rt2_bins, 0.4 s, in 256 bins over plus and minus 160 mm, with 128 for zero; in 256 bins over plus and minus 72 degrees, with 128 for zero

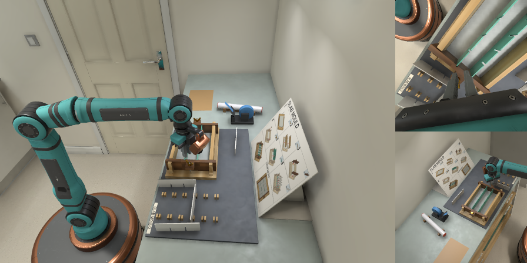R 641 -112 126, 0 0 -100, 79 61 0, 15. Camera 593 -861 845, 10 77 -63, 98 -19 -7

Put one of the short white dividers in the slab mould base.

0 123 98 128 128 128 157 220
